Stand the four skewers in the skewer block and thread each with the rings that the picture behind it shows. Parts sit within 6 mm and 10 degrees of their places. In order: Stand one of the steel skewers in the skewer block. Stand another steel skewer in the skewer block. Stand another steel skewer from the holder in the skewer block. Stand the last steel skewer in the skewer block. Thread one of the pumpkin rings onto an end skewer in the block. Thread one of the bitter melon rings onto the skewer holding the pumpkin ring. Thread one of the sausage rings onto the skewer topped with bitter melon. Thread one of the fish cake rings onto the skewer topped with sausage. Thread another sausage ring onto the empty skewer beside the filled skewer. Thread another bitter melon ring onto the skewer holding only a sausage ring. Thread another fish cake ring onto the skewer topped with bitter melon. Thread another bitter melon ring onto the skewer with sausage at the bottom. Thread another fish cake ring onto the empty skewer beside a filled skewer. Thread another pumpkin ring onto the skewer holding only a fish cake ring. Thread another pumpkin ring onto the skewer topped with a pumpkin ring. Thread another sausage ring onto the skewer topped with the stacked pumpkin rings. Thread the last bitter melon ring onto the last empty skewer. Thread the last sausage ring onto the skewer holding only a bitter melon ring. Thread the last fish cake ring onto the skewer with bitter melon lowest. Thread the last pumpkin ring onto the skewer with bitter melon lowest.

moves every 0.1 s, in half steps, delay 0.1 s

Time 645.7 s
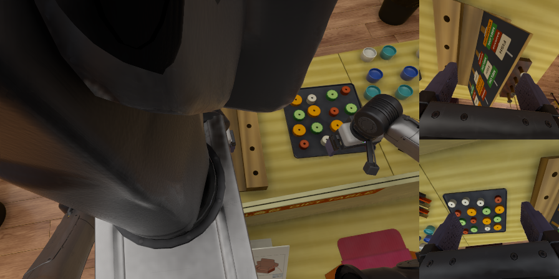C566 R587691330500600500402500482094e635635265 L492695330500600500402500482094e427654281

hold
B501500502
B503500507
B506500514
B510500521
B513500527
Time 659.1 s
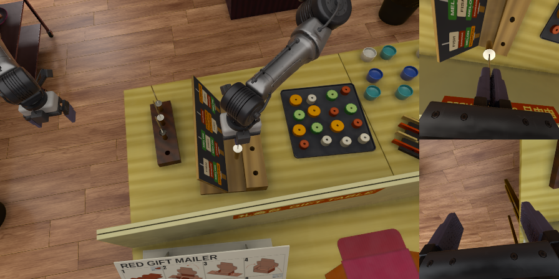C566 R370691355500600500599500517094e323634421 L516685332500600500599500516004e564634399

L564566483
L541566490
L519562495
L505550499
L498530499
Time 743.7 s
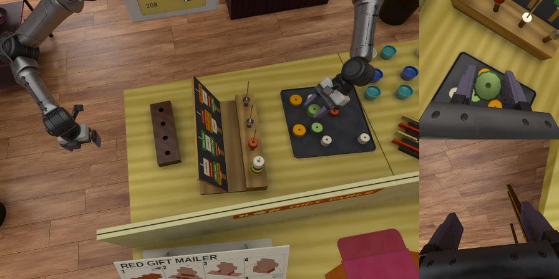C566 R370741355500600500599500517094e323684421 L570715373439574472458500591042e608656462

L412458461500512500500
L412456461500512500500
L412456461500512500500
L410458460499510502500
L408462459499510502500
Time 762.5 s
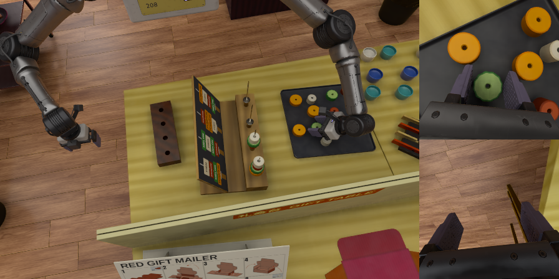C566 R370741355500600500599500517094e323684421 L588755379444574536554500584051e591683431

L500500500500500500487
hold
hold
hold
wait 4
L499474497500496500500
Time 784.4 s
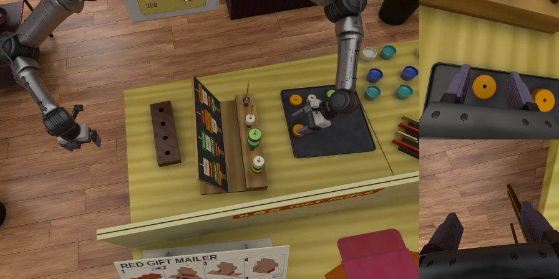C566 R370741355500600500599500517094e323684421 L570745375433574495491500600058e600676452

hold
hold
hold
L498518499
L498534499500500500497
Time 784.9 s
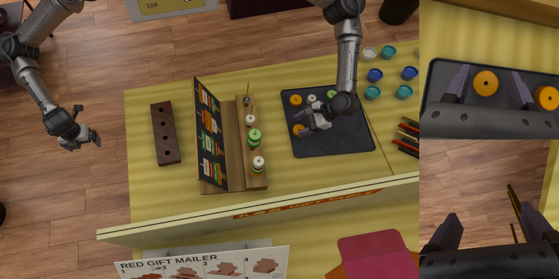C566 R370741355500600500599500517094e323684421 L570747375434575494491500600058e600678451

L497540501
L500536500
L500522500
L500508500
hold
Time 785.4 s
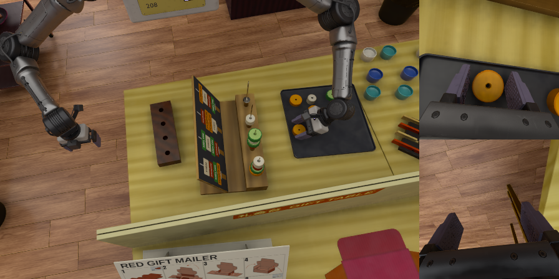C566 R370741355500600500599500517094e323684421 L570755375433574494491500600058e597682449

hold
L500500500500500500494
hold
L500500500500500500494
hold
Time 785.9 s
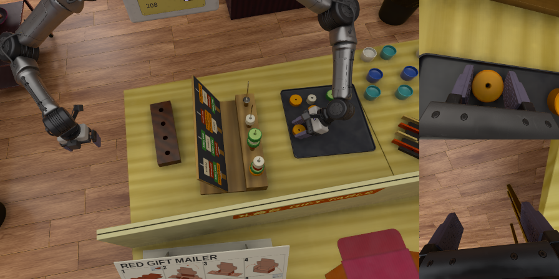C566 R370741355500600500599500517094e323684421 L570755375433574494491500600048e597682449

hold
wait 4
L500476500
L497448501
L491424499
L479412499
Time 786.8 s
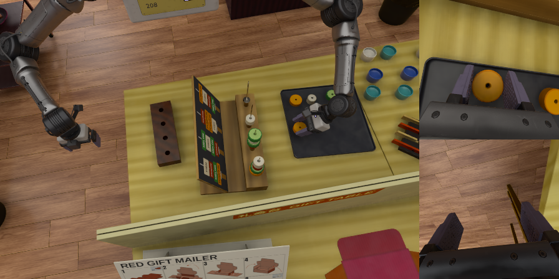C566 R370741355500600500599500517094e323684421 L569745375434575494491500600048e600677452

L458412500
L442418500
L434422500e512466503
L434422500
L434422500
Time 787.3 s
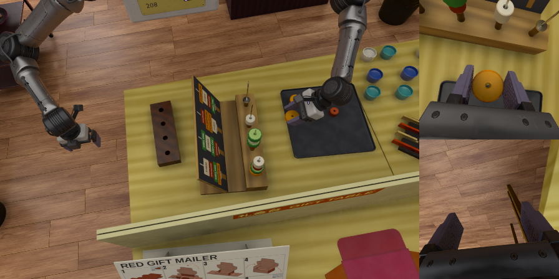C566 R370740355500600500599500517094e323684421 L554723375434575494491500600048e604667454

L434424500
L432424501
L432426501
L427432501
L421442499
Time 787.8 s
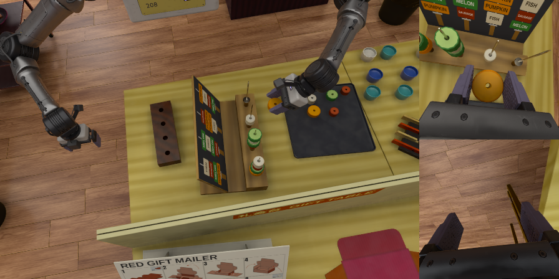C566 R370741355500600500599500517094e323684421 L536703375434575494491500600048e605664450

L424464499
L433486499
L457508502
L478522501
L495518501
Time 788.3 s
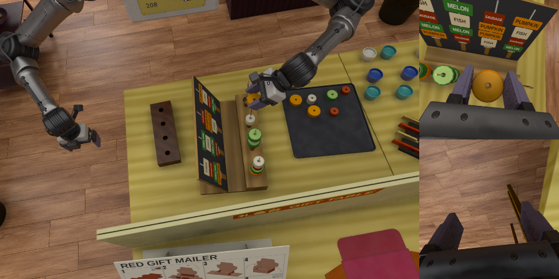C566 R370741355500600500599500517094e323684421 L521700375433574494491500600048e601669443

L500508500
hold
hold
L500504500
L497510501
L497516501
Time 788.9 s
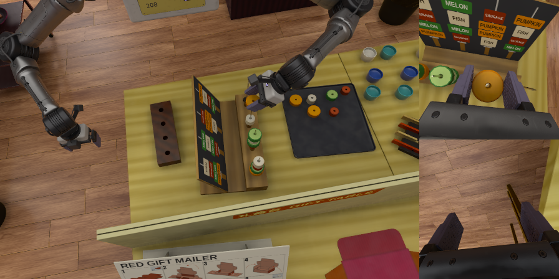C566 R370741355500600500599500517094e323684421 L521702375433574494491500600048e601670443

L500522500
L501536498
L500552500
L499568502
L499576502
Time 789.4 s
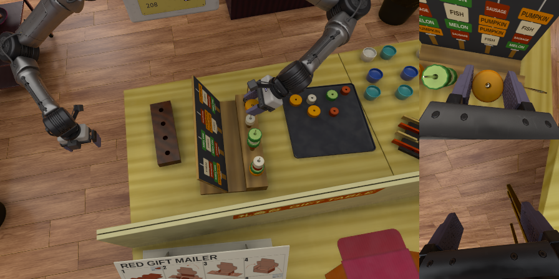C566 R370741355500600500599500517094e323684421 L521710375433574494492500600048e600674444

L499574502
L499568502
L499554502
L499538502500500500512
hold
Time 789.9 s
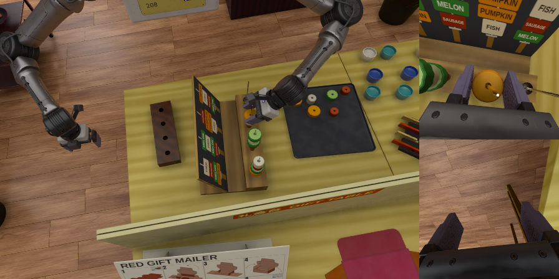C566 R370741355500600500599500517094e323684421 L521726375433574494492500600048e597680445

L499510502
hold
hold
hold
hold
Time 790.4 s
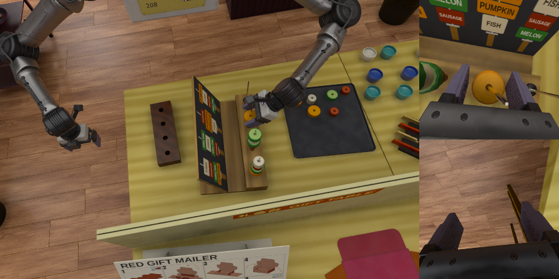C566 R370741355500600500599500517094e323684421 L521727375433574494492500600060e597680445

hold
hold
hold
hold
hold
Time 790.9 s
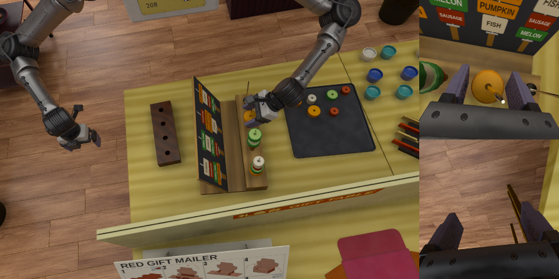C566 R370741355500600500599500517094e323684421 L521727375433574494492500600060e597680445

hold
hold
hold
hold
hold
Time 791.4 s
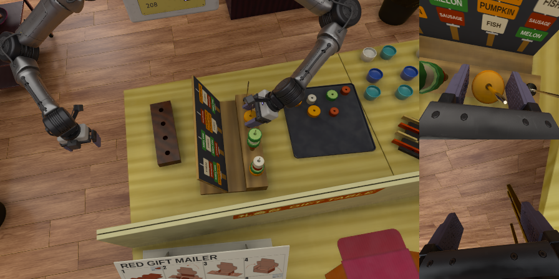C566 R370741355500600500599500517094e323684421 L521727375433574494492500600060e597680445

L525498501e512482507
L552496506
L580494511
L593498521
L590510537
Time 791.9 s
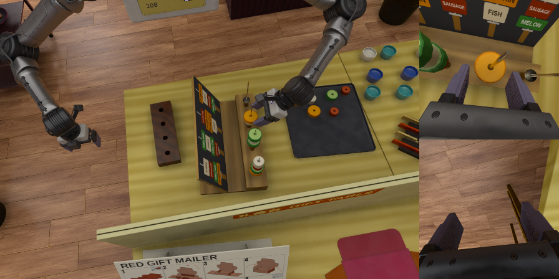C566 R370741355500600500599500517094e323684421 L533726377433574494491500600060e602672452

L583522552500500500497
L574530563
L571534568
L567536571
L567536571
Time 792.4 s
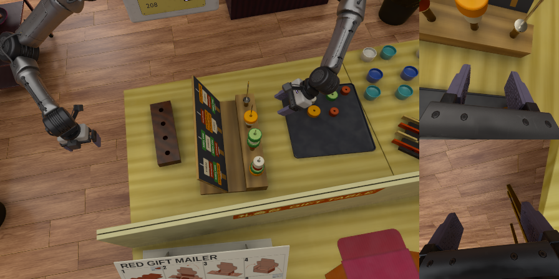C566 R370741355500600500599500517094e323684421 L555733393433574494491500600057e607660466

L566538570
L561540565
L546542548
L527542528
L512526512
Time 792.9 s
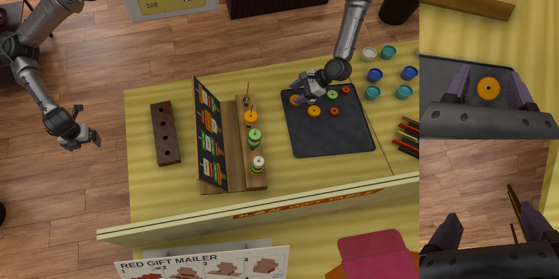C566 R370741355500600500599500517094e323684421 L570744409433574494491500600057e608656472

hold
L500500500
hold
hold
hold
L498500499
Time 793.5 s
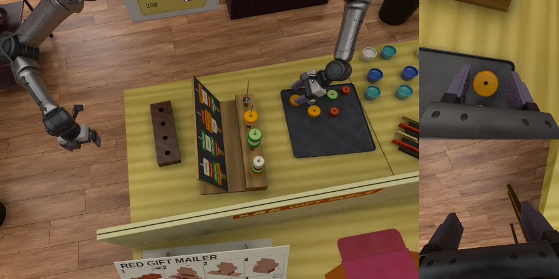C566 R370741355500600500599500517094e323684421 L571746410433574494492500600057e608656472

hold
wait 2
L500516500
L500532500500500500497
L498540499
L500536500
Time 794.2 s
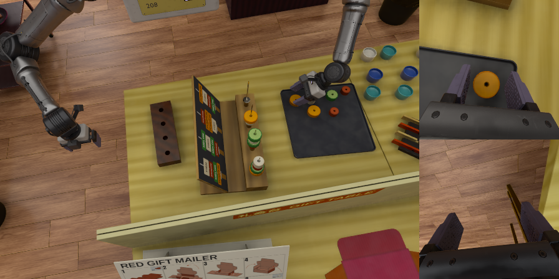C566 R370741355500600500599500517094e323684421 L570751409433574494492500600057e607661471

L502522501
L502508501
hold
L500500500500500500494
hold
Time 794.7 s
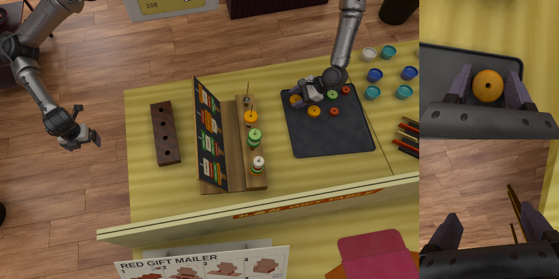C566 R370741355500600500599500517094e323684421 L571755409433574494492500600050e606663470

L500500500500500500494
hold
hold
hold
L500500500500500500495
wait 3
L500472500
L497444498
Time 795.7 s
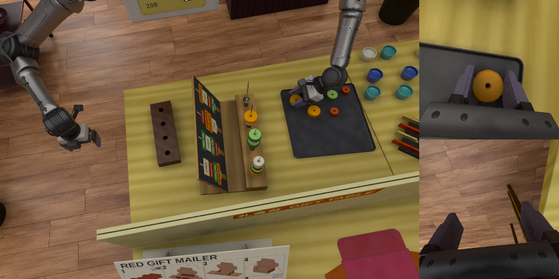C566 R370741355500600500599500517094e323684421 L570754409433574494492500600046e606662471

L488420488
L471408478
L452412467
L438422460500500500500
L432426454
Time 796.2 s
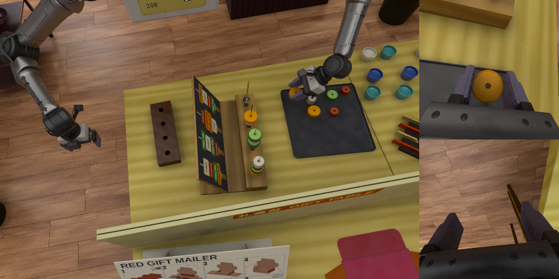C566 R370741355500600500599500517094e323684421 L563732404433574494491500600046e609651471

L433426453
L433426453
L432428454
L432428454e494528459
L431428452e492534451
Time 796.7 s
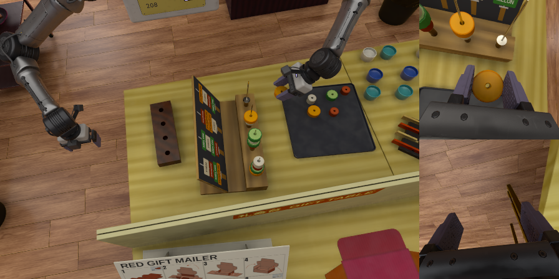C566 R370741355500600500599500517094e323684421 L544712392434575494492500600046e608656464

L429434451e486542438
L425442450e482546429
L427460451
L435482456
L457506470
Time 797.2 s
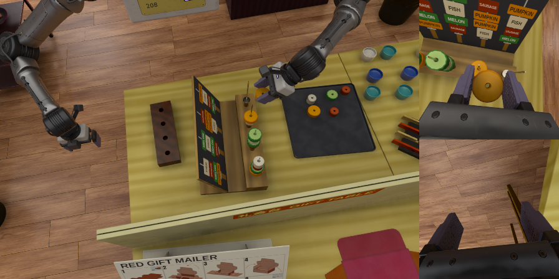C566 R370741355500600500599500517094e323684421 L525698378434575494492500600046e603668446

L480522486
L495520497
hold
hold
hold
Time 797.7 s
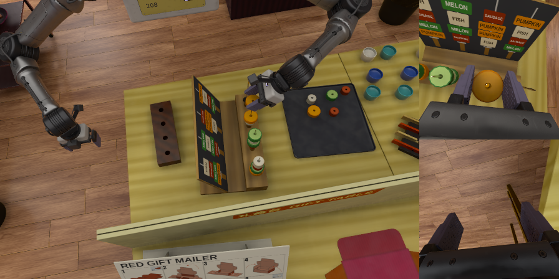C566 R370741355500600500599500517094e323684421 L521701375433574494491500600046e601671443

L500500500
hold
hold
L502500501
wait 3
L498504499
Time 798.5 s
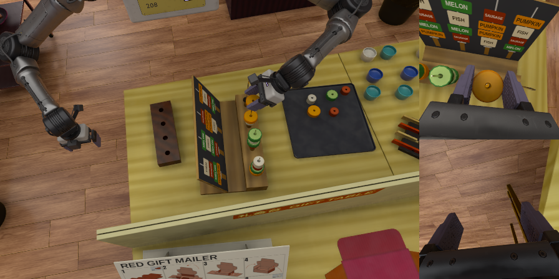C566 R370741355500600500599500517094e323684421 L521701375433574494491500600046e601671443

L498508499
L498514499
L500522500
L500534500
L500544500
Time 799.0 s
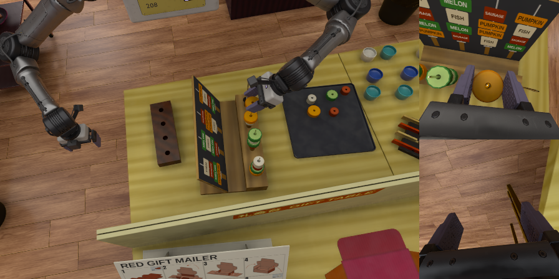C566 R370741355500600500599500517094e323684421 L521705375433574494491500600046e600673444

L499558502
L498566503
L498564503
L499556502
L499544502
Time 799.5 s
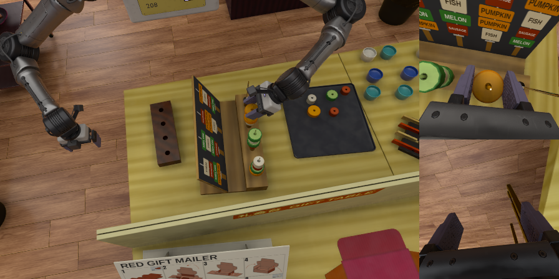C566 R370741355500600500599500517094e323684421 L521717375433574494491500600045e598678445

L499534502501500498515
L499522502
hold
hold
hold
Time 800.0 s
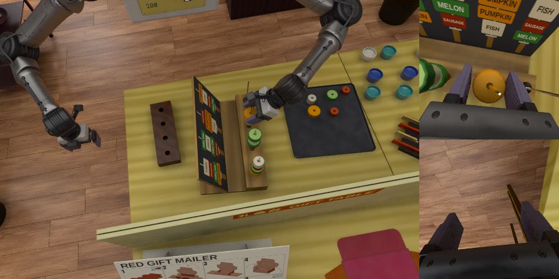C566 R370741355500600500599500517094e323684421 L521723375433574494491500600060e597680445

hold
hold
hold
hold
hold
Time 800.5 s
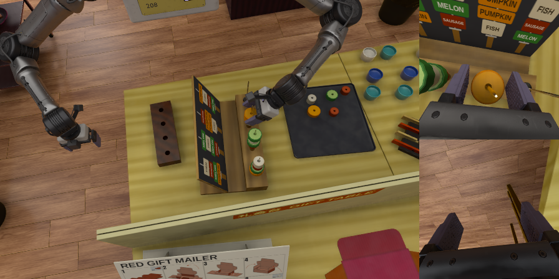C566 R370741355500600500599500517094e323684421 L521723375434575494491500600060e598680445

hold
hold
hold
hold
L526498504
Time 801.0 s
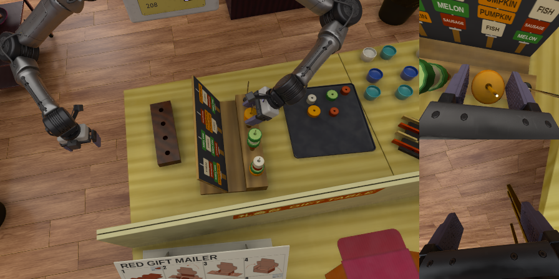C566 R370741355500600500599500517094e323684421 L521723375434575494491500600060e598679445

L555494505
L584494508
L598498512
L602508517
L602518521500500500483
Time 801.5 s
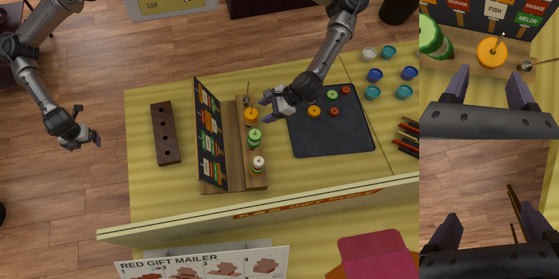C566 R370741355500600500599500517094e323684421 L540722378434574494491500600060e603670455

L600524523
L599528525
L597532525
L598532526
L598530526
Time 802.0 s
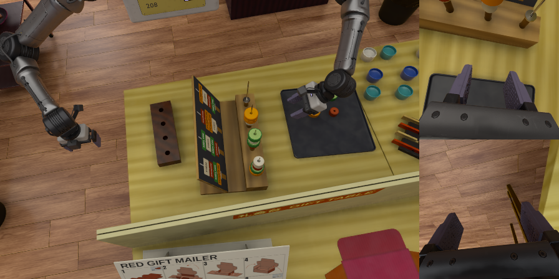C566 R370741355500600500599500517094e323684421 L567729384433574494491500600044e606664463

L598530526
L598532526
L597532525
L594534526
L591536524
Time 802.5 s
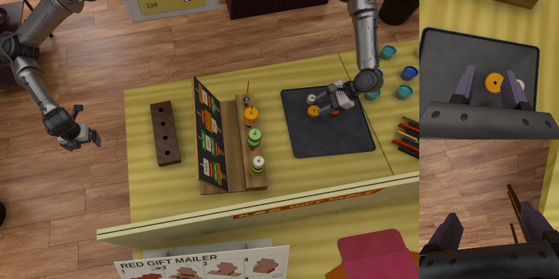C566 R370741355500600500599500517094e323684421 L594738391433574494491500600043e606665463

L567540517
L540540510e490526478
L516528505
hold
hold
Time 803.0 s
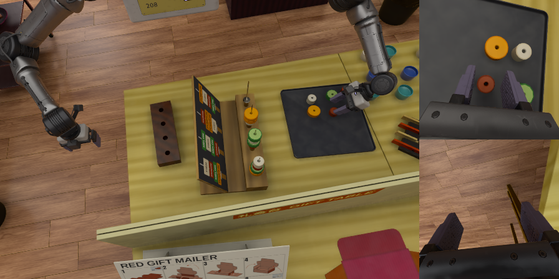C566 R370740355500600500599500517094e323684421 L606746395433574494491500600043e604671460

hold
L500518500
L500534500500500500497
L498540499
L499536497
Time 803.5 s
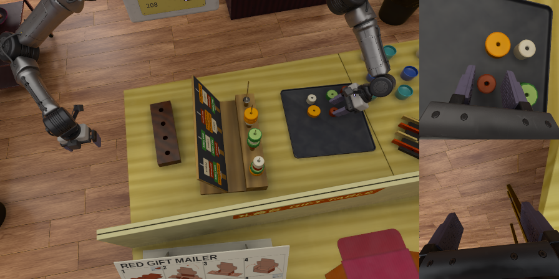C566 R370741355500600500599500517094e323684421 L607751395433574494491500600043e602675457

L501522498
L500508500
hold
L500500500500500500488
hold
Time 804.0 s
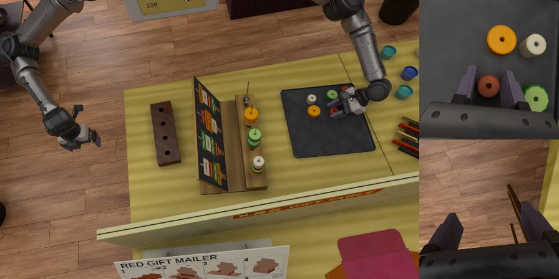C566 R370741355500600500599500517094e323684421 L606755395433574494491500600036e601677456

hold
hold
hold
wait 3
L500474500
L497444501
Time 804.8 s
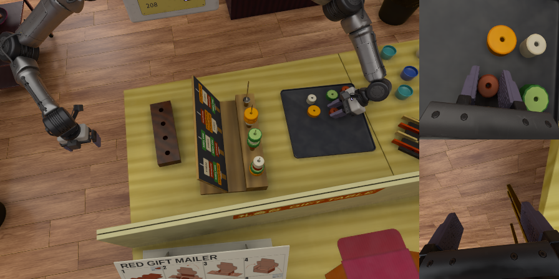C566 R370741355500600500599500517094e323684421 L606753395433574494491500600032e601675457

L483422497
L458416491
L432424485
L415438482
L409444480
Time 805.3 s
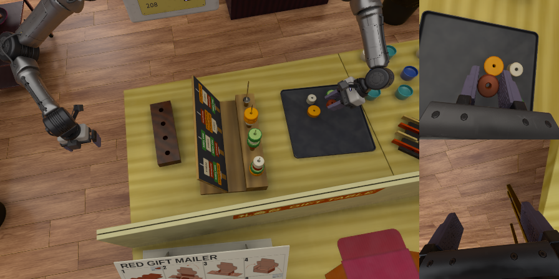C566 R370741355500600500599500517094e323684421 L593733392434575494491500600032e607661465

L408446478
L408446478
L408446478
L407446479
L407444479e500496484
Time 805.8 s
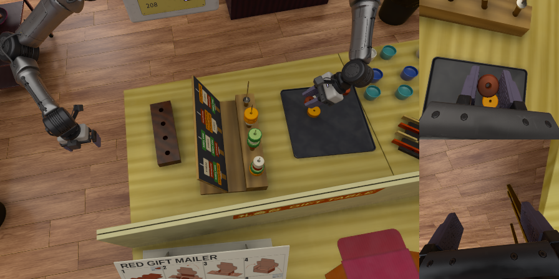C566 R370741355500600500599500517094e323684421 L568718386434575494491500600032e608657465

L407444479
L408446478
L408448478
L408448478
L406452478
